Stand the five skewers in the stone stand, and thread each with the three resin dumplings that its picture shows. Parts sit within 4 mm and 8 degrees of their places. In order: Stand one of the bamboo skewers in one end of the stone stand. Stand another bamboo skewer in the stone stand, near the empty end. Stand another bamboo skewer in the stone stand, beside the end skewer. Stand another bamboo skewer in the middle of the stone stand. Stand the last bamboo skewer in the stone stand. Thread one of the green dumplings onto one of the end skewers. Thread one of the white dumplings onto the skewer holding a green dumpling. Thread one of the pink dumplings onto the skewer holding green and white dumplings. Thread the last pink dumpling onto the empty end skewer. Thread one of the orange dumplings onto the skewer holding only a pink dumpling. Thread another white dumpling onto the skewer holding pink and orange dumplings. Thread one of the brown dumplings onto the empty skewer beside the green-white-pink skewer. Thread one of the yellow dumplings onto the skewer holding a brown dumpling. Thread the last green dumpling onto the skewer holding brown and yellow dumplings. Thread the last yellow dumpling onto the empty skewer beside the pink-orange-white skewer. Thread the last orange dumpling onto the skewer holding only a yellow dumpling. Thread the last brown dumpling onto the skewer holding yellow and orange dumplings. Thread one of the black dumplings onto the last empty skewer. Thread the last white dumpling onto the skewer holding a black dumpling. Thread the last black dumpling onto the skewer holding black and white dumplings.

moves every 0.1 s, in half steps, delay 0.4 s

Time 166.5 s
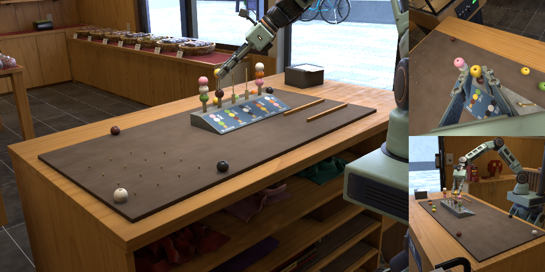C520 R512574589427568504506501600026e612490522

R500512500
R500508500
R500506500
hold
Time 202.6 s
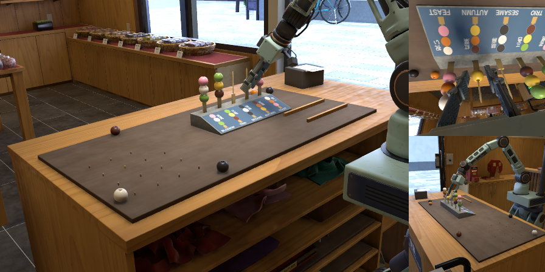C520 R535590608453581534445504416040e588485512

R500412500
R499408499
R499416501
R502438513497502500500
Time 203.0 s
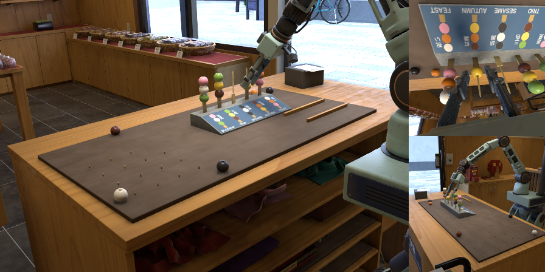C520 R535586608453581534445504416040e588484510

R506466525496506499500
R511494552496510499500
R515514576497512497500
R519536589496514496500
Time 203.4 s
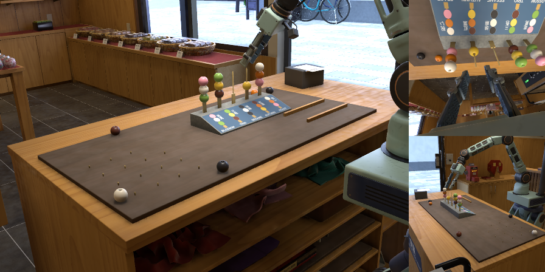C520 R535567608453581535445504417040e588480503

R519548586494516497500
R521560585494516497500
R517566578497514497500
R514574575499512499500
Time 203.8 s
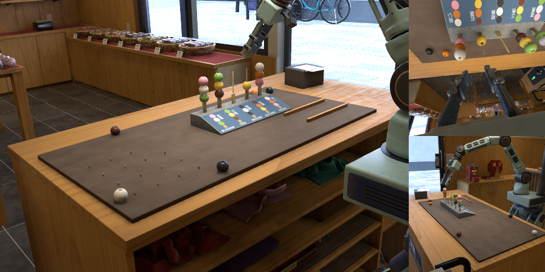C520 R537564619457583535440502420040e585485510

R512578571499510499500
R512580562499510499500
R508576549500508497500
R505558530501506499500
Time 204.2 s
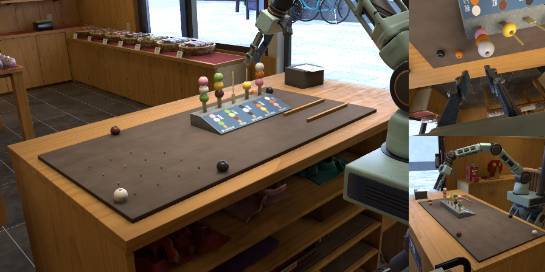C520 R541576637463586535431500427040e581500526

R502540516
R500518506
hold
hold
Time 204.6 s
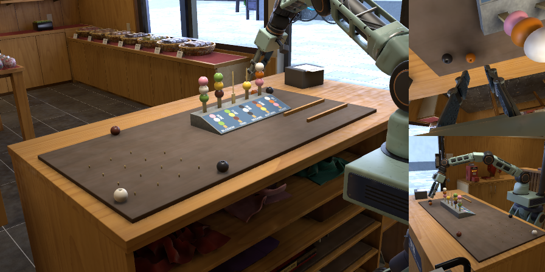C520 R544593650467588535426500432040e580518539

hold
R500510497
R501520499
R500526500
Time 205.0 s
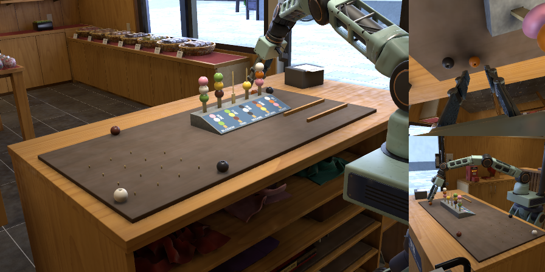C520 R544599652468587536426500433040e580522541

R500528500
R500526500
R500520500
R501512501
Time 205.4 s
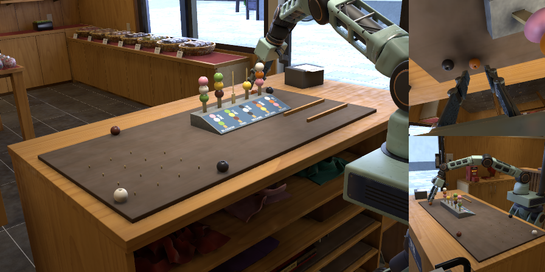C520 R544601652468587536426500433040e580522541

R500506500
R500504500
hold
hold
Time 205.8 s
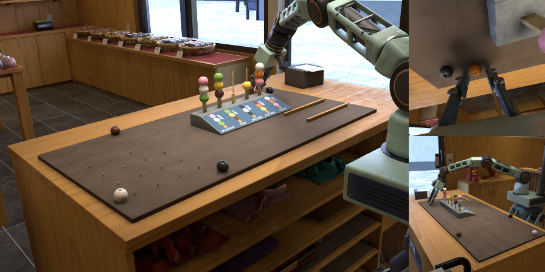C520 R544606652468587536426500433040e580524541

hold
R500498500500502500482
hold
hold
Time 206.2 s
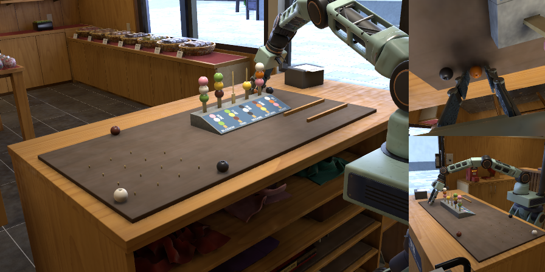C520 R544607652468587536425500433040e580525542

hold
hold
R500500500500498500492
hold
hold
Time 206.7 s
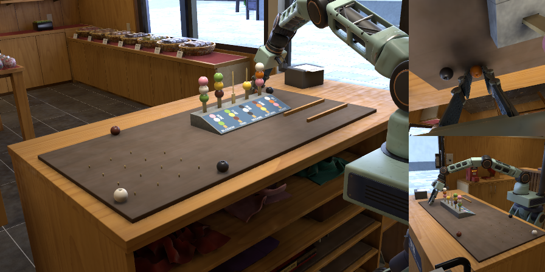C520 R544607652468587537425500434028e580524541

R500490500
R500472500
R500444497
R500418494
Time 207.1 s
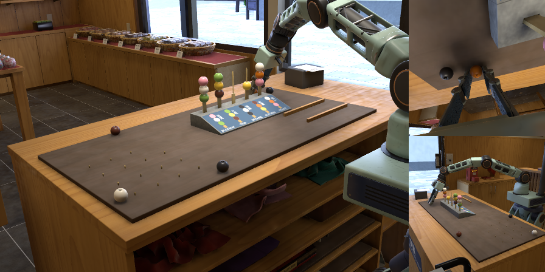C520 R544607652468587536425500433028e580525542

R498404482499496499500
R495400468497494500500
R494404455499492501500
R495408445500490500500
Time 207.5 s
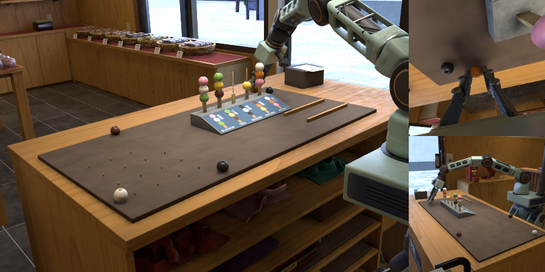C520 R544601652468587537425500433028e580522540

R496418435499490499500
R495426425499488499500
R495440417499486499500
R492462405497484500500
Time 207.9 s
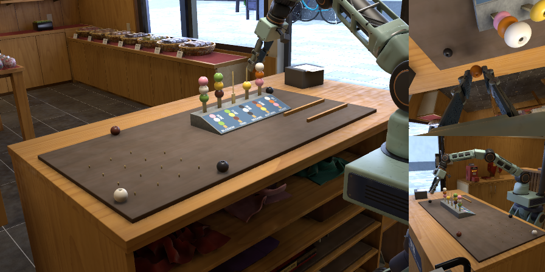C520 R543580645466587535428500431028e581510534

R486488403497484500500
R480508405497484500500
R481520422499488499500
R488524449500492500500
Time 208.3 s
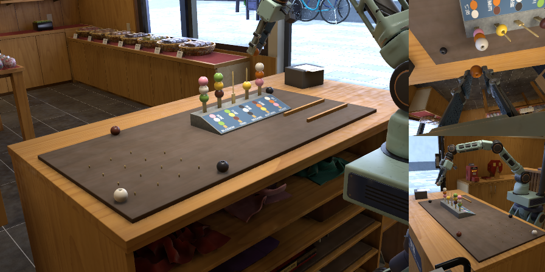C520 R542563629464587532435501424028e583493520

R493518473
R498510490
R500502500499498499500
hold
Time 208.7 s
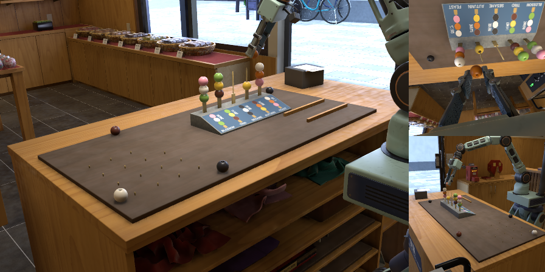C520 R539563610460587528443500418028e585482506

hold
R492502506
R483504512
R478508514
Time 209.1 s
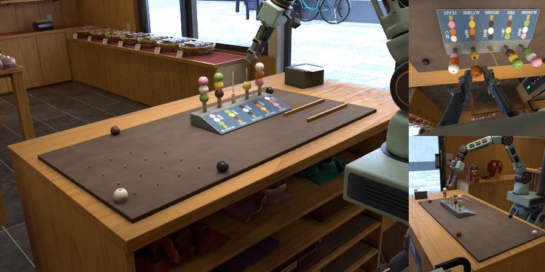C520 R538566606460587527445500417028e586481504

R480510514
R487512510
R493516504
R497518503
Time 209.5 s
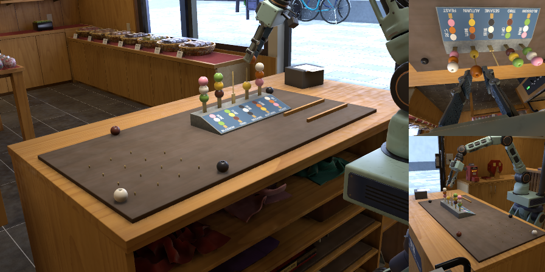C520 R536566608460588526445500416028e585482506

R500520500
R500528500
R500532500
R500534500
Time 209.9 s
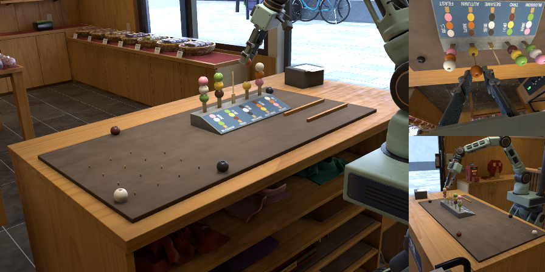C520 R533569610460588526445500416028e583484509

R501534499
R500526500
R500518500
R500512500
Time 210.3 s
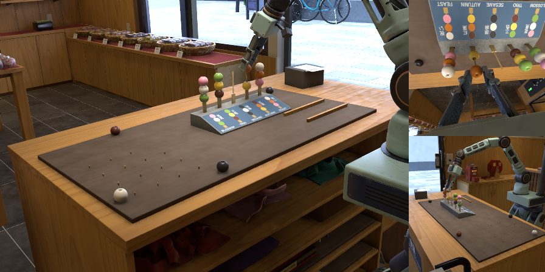C520 R533575610460588526445500416028e582485510

R500508500
R500506500
hold
hold
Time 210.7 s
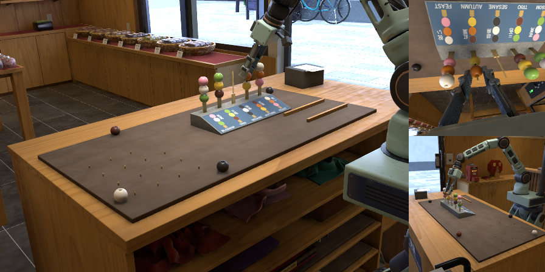C520 R533580610460588527445500416028e582487511

hold
R500500500500500500510
hold
hold
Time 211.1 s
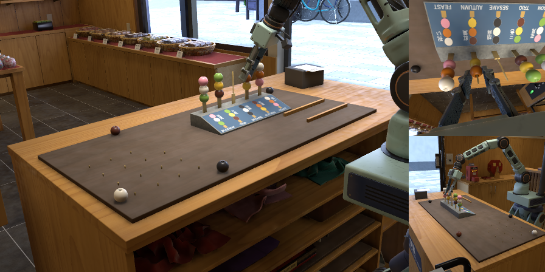C520 R533582610460588526445500416028e582487512

hold
R500488500
R500468500
R500446500
R497428500
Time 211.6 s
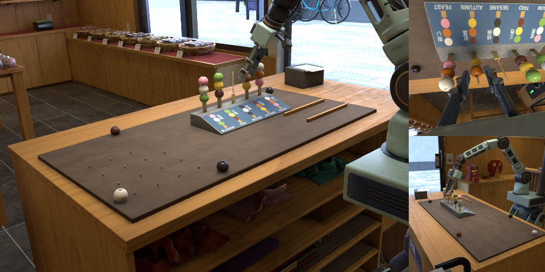C520 R533582610460588526445500416038e582487512

R482428496500496500500
R456446488500492503500
R428474480500490503500
R406496473500490503500
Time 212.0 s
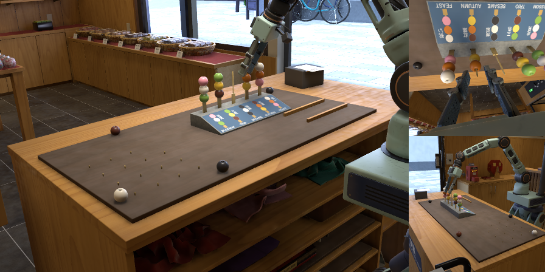C520 R533575610460588527445500416038e582486510

R395512467501488501500
R395522467503488503500
R398526464501490504500
R402528460500490503500
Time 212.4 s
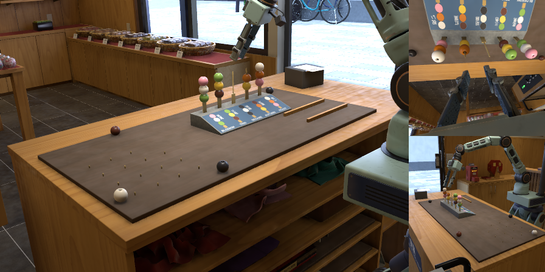C520 R521563607457587524450499413038e579485508

R400530456500490503500
R400534453501490504500
R406536450501490504500
R409534447501490504500
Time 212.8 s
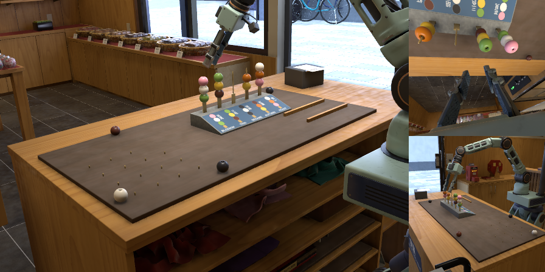C520 R501568600454586522457499410038e572488508

R407534446501490501500
R407538446501490501500
R409538447501488504500
R410538446501488504500
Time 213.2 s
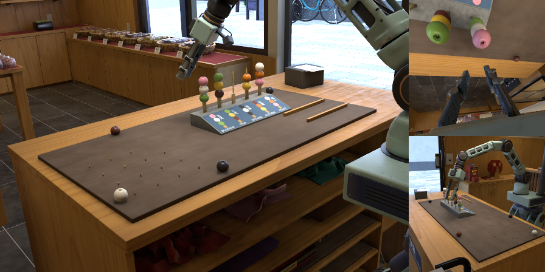C520 R478576589450585518464499407038e561494506

R410536449501486504500
R407538452501482504500
R408540457501480504500
R412542464502480507500
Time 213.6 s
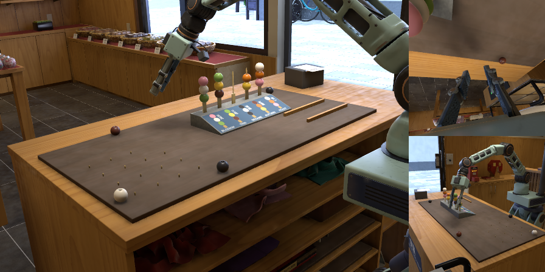C520 R460583578448584515471499404038e554500505

R432538473502482507500
R459532485501488504500
R479520493501492504500
hold
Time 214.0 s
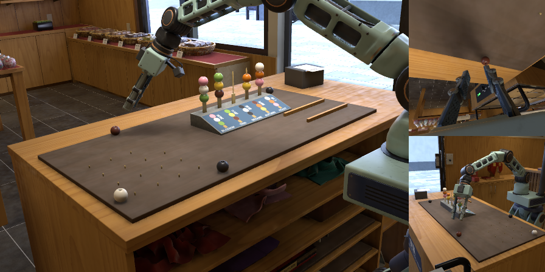C520 R440591567445583509484499401038e544513506

R500500503
hold
hold
R501508501500500500503
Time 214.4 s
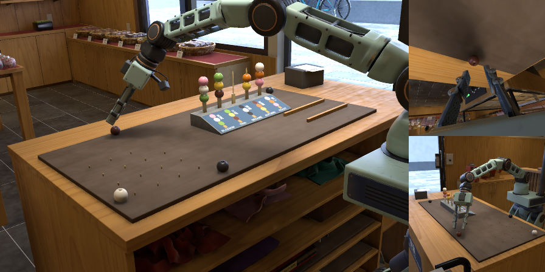C520 R429599563442581504494500400038e539524508

R501518501
R500528503
R499530501
R500526500
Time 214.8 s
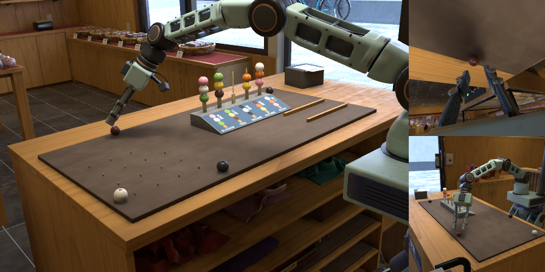C520 R429599563441581504494500400038e539524509

R500520500
R500512500
R500508500
hold
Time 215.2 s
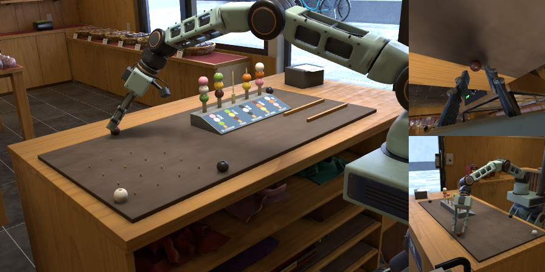C520 R429605564441581503494500400041e538527509

hold
hold
R501500499500500500481
hold
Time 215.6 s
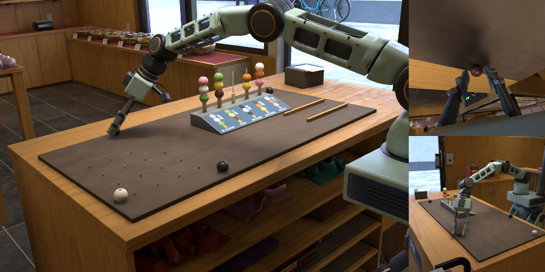C520 R429607564441581504494500400041e538528510

hold
hold
hold
hold
R500500500500500500493
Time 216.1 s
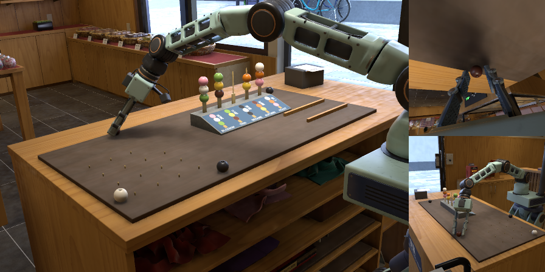C520 R429607563441581503494500400034e538527510

hold
R501490501
R504472501500500500504
R521452507499498499500
R548440516499494499500
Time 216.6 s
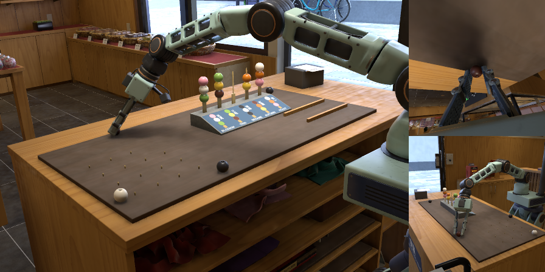C520 R429607563441581504494500400027e538527510

R568438527500492500500
R581440532500492500500
R585446533499492499500
R588450536499492499500
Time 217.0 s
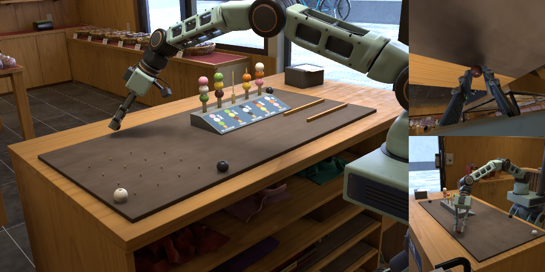C520 R431601564441581503495500400027e540523509

R587456537499492499500
R587458540499494499500
R588458544500494500500
R587460543
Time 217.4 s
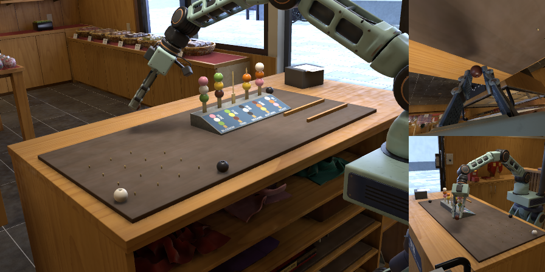C520 R448588571441581500500500400027e551509512

R588462547499496499500
R585464547499496499500
R587468548500496500500
R588470547500496500500
